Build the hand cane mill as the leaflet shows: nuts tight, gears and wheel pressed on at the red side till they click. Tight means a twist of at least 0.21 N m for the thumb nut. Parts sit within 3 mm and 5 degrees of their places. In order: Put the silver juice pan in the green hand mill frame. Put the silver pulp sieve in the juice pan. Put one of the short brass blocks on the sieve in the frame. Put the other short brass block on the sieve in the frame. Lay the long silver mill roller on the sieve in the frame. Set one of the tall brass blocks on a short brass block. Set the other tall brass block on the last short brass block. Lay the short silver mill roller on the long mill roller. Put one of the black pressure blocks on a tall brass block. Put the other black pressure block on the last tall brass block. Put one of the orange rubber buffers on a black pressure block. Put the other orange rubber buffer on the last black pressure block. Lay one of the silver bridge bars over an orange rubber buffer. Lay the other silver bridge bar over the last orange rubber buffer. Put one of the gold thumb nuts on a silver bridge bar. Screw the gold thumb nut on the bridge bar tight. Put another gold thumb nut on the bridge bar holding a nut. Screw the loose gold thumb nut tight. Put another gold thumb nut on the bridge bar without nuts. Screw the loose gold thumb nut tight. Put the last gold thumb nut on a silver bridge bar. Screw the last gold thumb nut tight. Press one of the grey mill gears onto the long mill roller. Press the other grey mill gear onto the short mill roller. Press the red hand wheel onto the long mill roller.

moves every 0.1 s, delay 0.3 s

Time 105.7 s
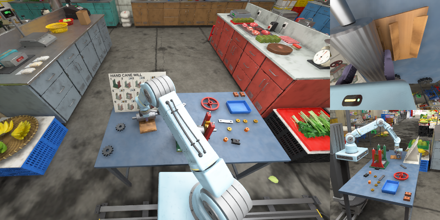C549 R467685386500600498521498402059e496575338 E500549

R500492500
hold
hold
hold
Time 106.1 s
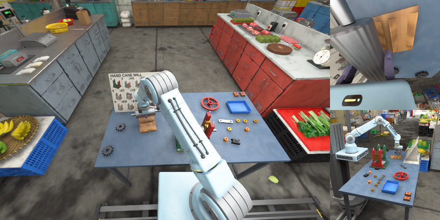C549 R467677386500600499521499402059e497569336 E500549

R502483500501501500500
R504469499499501500500
R511456496497502501500
R518451492495502500500
R528448489493503500500
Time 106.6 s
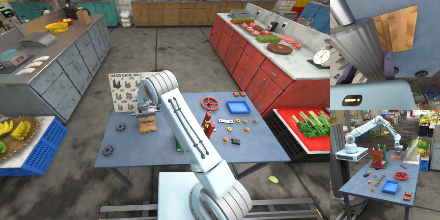C549 R467675386500600498521498402059e498568335 E500549

R534449486492503500500
R542454484491503499500
R545458482491503499500e527473486
R548463481490504499500e527476486
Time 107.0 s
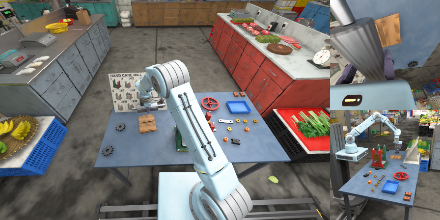C549 R475657383500599490518490402059e506556331 E500549

R550465480490504499500e528478487
R552467479490503499500
R553469479490503499500
R553471479490503499500
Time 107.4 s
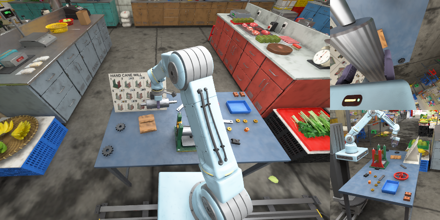C549 R493639375500597475512475404059e519544325 E500549

R553471479490503498500
R554474478491503498500
R553480477492503498500
R550496475492503499500
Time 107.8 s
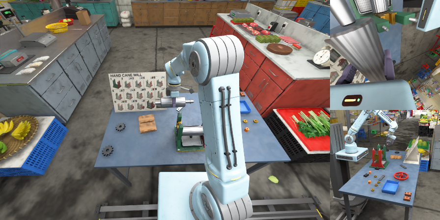C549 R515627366500592460508460409059e531536319 E500549

R541512473493502499500
R524526474495501499500
R509532477e497505508
R501531485e494507511
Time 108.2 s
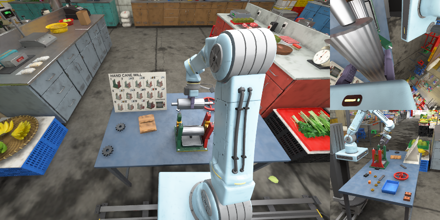C549 R537621356500586448503448414059e540532314 E500549

R500526492e497509512
R501517498
R500509500
R499502501
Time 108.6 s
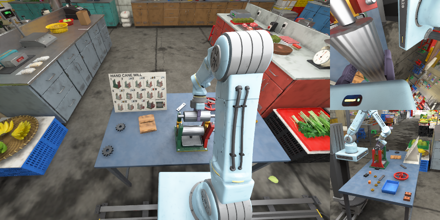C549 R544635346500583444501444417059e541534318 E500549

R500499500
hold
hold
R500497501
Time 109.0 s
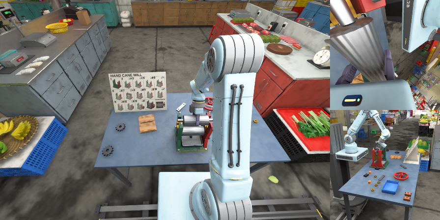C549 R544641345500583444501444417059e540536321 E500549

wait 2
R499502500501499500500
R499506500
R499509500
R500511501
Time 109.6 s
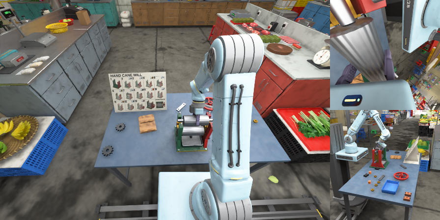C549 R544641345500583444501444417059e540536321 E500549

R500514501
R500515501
R500512501
R500507500
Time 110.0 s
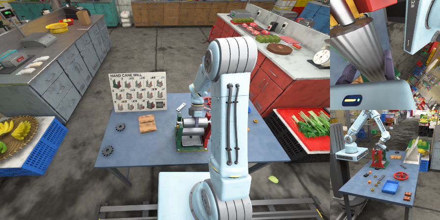C549 R544647345501583444502444417059e540539324 E500549

hold
R500498501
hold
hold
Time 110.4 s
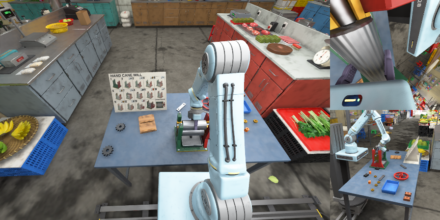C549 R544653345501583444502444417059e540542329 E500549

R500500500500499499514
R500500500500499499507
R500500500500500500500
hold
hold
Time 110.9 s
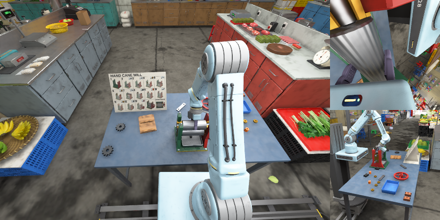C549 R544653345502583444502444417063e540543329 E500549

R500500499
hold
hold
hold
R499488508
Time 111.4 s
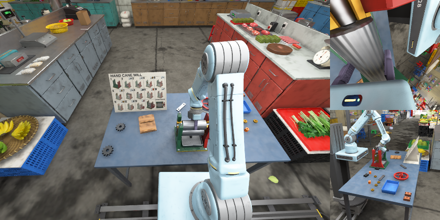C549 R544653345501583444502444417066e540543329 E500549

R501475515500500500460
R509465517500500500460
R518462514500500500460
R528461509
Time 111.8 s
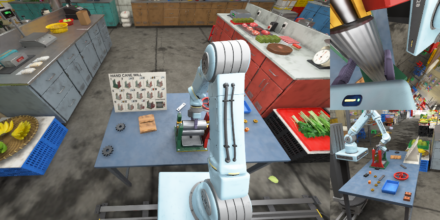C549 R543650347501583444502444417066e540542328 E500549

R534462503
R537462500501501500500
R540465500503501499465
R547486497506502498500
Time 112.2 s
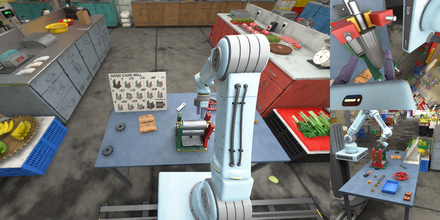C549 R553634352501583444502444417062e544537322 E500549

R552510493510504498500e516496493
R552530492512505498500e517501499
R548539492514505498500e520505504
R546545493515505498500
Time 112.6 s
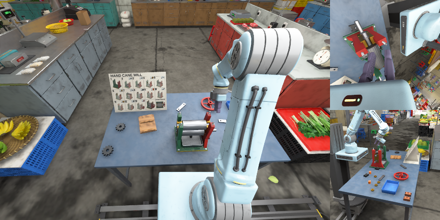C549 R571624352501587450499450413022e551531314 E500549

R545547493516506498500
R544547493515506499500
R543546493515506499500
R543548494515506499500
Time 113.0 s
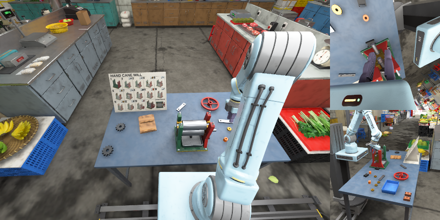C549 R592641348500595469491469405022e560533315 E500549

R539547494514505499500
R530544495511504499500
R520538497508503500500
R509528499505502500500
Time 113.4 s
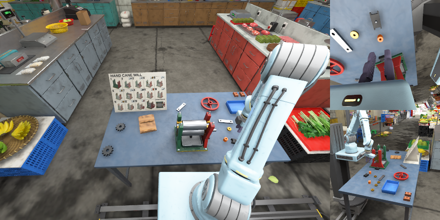C549 R611661345500599490481490402022e577540319 E500549

R503518500
R500509500
hold
hold
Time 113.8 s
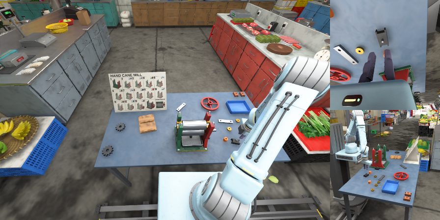C549 R618676344500600499477499403022e593550320 E500549

hold
hold
R499511501
R499521501
R500525501
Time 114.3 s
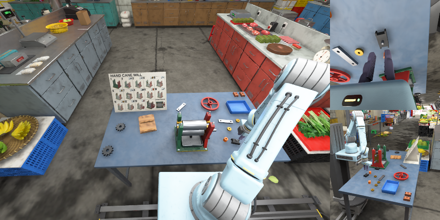C549 R618677344500600500477500403022e594551321 E500549

R500521501501500500500
R500516500
R500512500
R500506500
